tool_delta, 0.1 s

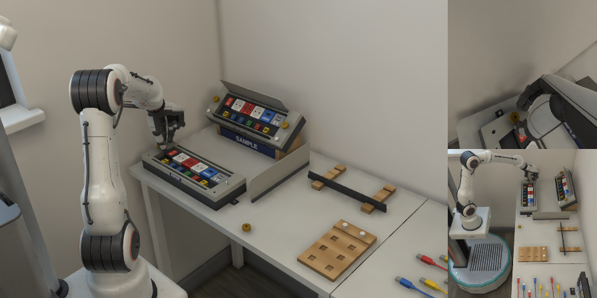R -278 853 1492, 0 100 1, 21 -1 98, 33, tips 15 37 177, 33 92 178, 9 91 177, -14 57 94, -30 55 84. Base. Camera 929, -4 52 85, 100 8 0

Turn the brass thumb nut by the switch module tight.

R532485499499500500497t506504499i500500500m500500501r500500500l500500500 B500500499
